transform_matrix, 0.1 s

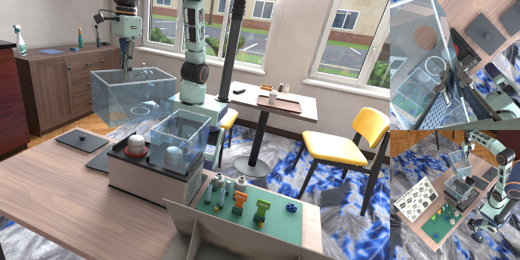R 470 -84 459, 0 0 -100, -48 -88 0, 2. Base. Camera 1190 428 691, -85 -29 -44, -37 92 11
matrix: 0.877 -0.481 0.001 0.470 -0.481 -0.877 -0.003 -0.084 0.002 0.002 -1.000 0.459; gripper: 0.002
base: 0.000 0.000 0.000

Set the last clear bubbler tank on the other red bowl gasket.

matrix: 0.940 -0.342 -0.002 0.449 -0.342 -0.940 0.001 -0.093 -0.002 0.000 -1.000 0.459; gripper: 0.000
